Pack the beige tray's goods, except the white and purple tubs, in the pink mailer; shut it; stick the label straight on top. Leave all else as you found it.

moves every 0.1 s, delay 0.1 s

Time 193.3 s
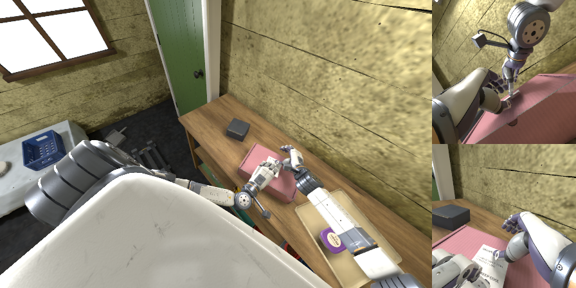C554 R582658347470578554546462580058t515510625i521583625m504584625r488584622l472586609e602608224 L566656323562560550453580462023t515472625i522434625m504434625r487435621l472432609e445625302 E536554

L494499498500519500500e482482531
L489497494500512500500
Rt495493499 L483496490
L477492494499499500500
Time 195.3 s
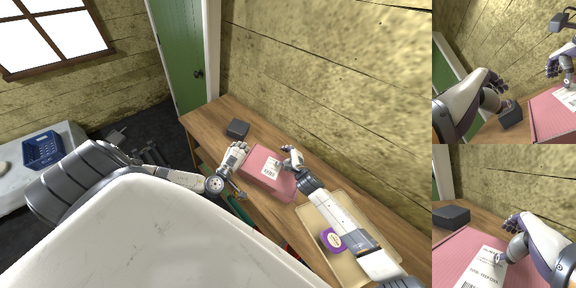C554 R580655345470579554546462580065t510503624i521583625m504584625r488584622l472586609e603608221 L531636338546560565466580450023t515472625i522434625m504434625r487435621l472432609e418614305 E536554

R484501481500501500500t504506500
R487504484t504506500
R492509491
R497512497
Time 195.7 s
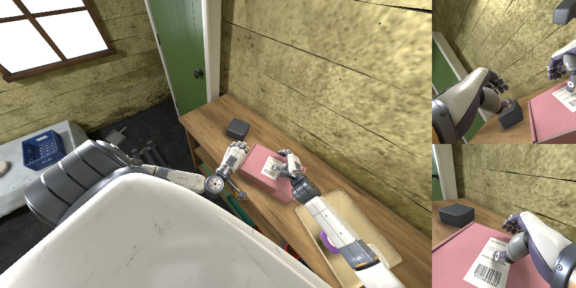C554 R575657339471579554547462580059t514509624i521583625m504584625r488584622l472586609e601612216 L531636338546560565466580451023t515472625i522434625m504434625r487435621l472432609e418614306 E536554

R499508501500500500500
hold
R500501501
R500498500
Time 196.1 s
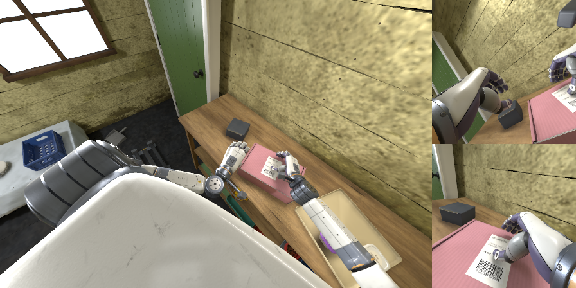C554 R575658339471579554547462580057t516512624i521583625m504584625r488584622l472586609e600612216 L531636338546560565466580451023t515472625i522434625m504434625r487435621l472432609e418614306 E536554

R497494495t498497500
R492491488t499498500e504498489
R488494481t500499500e501501485
R487500480t501500500e497504483
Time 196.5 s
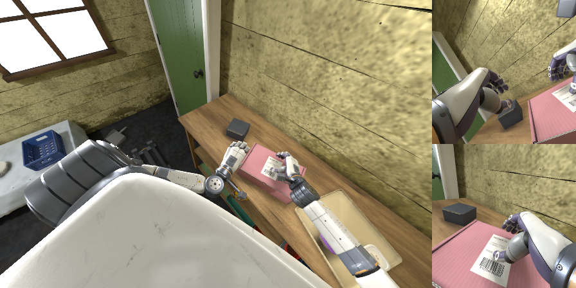C554 R573656335471579554547462580059t514509624i521583625m504584625r488584622l472586609e601612213 L531636338546560565466580450023t515472625i522434625m504434625r487435621l472432609e418614305 E536554

R491508487e493507488
R496512496e492506495
R499510500e495504499
Rt499500500
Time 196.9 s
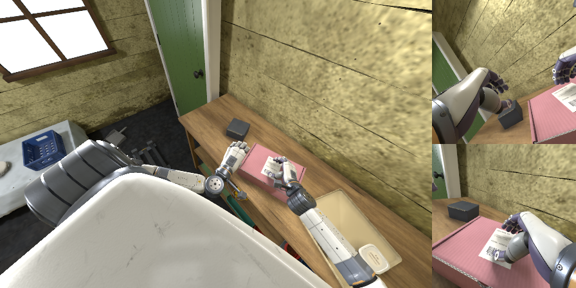C554 R570659331471579555547462580058t516510624i521583625m504584625r488584622l472586609e599614208 L531636338546560565466580451023t515472625i522434625m504434625r487435621l472432609e418614306 E536554

R500502500
R500498500t497498500
R501486501
R502475500t498498500
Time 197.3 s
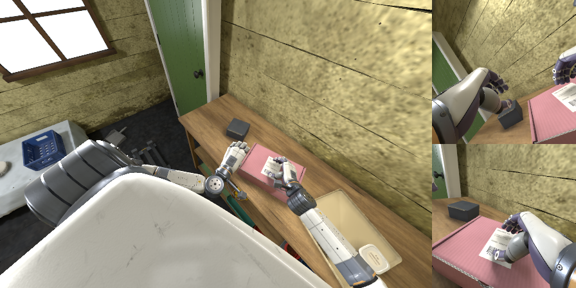C554 R570656331471579554547462580059t515510624i521583625m504584625r488584622l472586609e600613208 L531636338546560565466580450023t515472625i522434625m504434625r487435621l472432609e418614305 E536554

R508471494500499500500t500499500
R516474486t501500500
R527478479500499500500e526474479
R534482474e526472473
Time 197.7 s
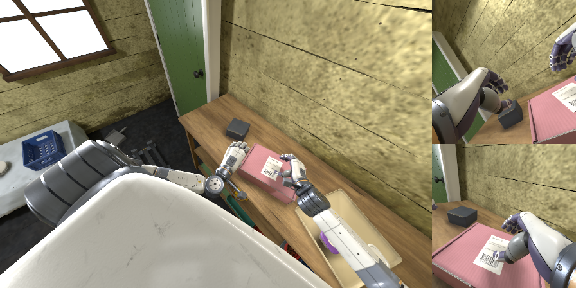C554 R574647327471579554547462580059t515509624i521583625m504584625r488584622l472586609e606608206 L531636338546560565466580450023t515472625i522434625m504434625r487435621l472432609e418614305 E536554

R537484471e523471469
R537485471e519471468
R536484472e516470469
R536485472e514469470
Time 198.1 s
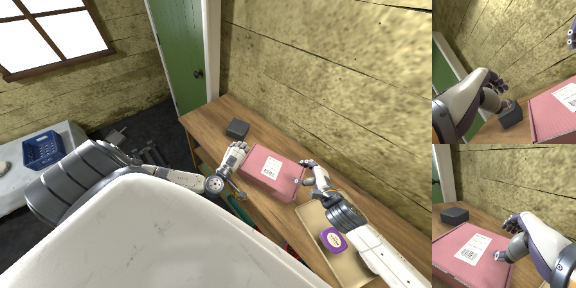C554 R590640315471579554546462580059t515509624i521583625m504584625r488584622l472586609e615596193 L531636338546560565466580451023t515472625i522434625m504434625r487435621l472432609e418614305 E536554

R533486474e511471473
R527489479e507476478
R516493488e504486487
Re501496496
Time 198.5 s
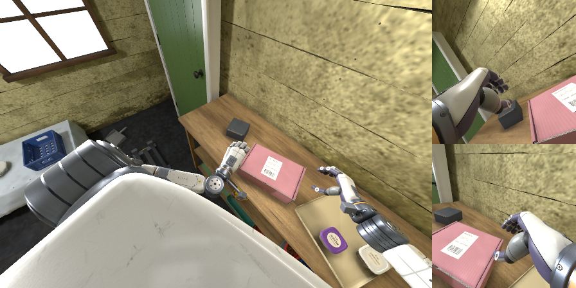C554 R603634305471579554546462580059t515509624i521583625m504584625r488584622l472586609e620583181 L531636338546560565466580451023t515472625i522434625m504434625r487435621l472432609e418614306 E536554

R500500500
hold
hold
hold
hold
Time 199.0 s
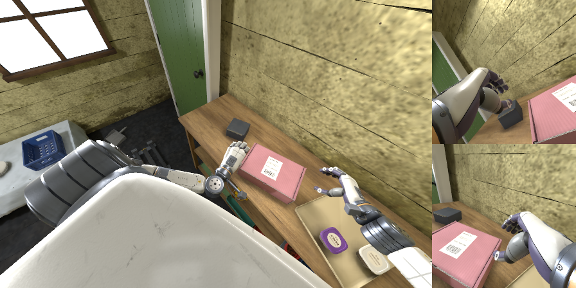C554 R603634304471579554546462580059t515509624i521583625m504584625r488584622l472586609e620583181 L531636338546560565466580450023t515472625i522434625m504434625r487435621l472432609e418614305 E536554

hold
hold
hold
hold
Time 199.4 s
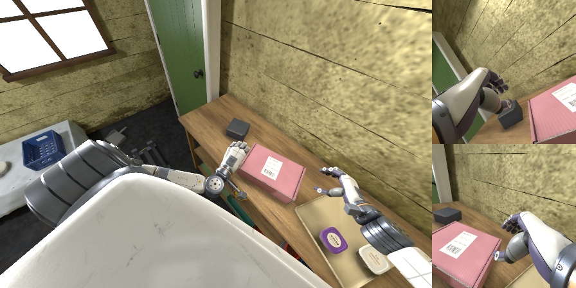C554 R603634304471579554546462580059t515509624i521583625m504584625r488584622l472586609e620583181 L531636338546560565466580450023t515472625i522434625m504434625r487435621l472432609e418614305 E536554

hold
hold
hold
hold
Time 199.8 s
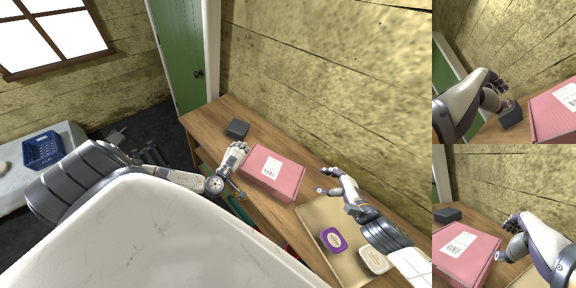C554 R603634304471579554546462580059t515509624i521583625m504584625r488584622l472586609e620583181 L531636338546560565466580451023t515472625i522434625m504434625r487435621l472432609e418614305 E536554

done
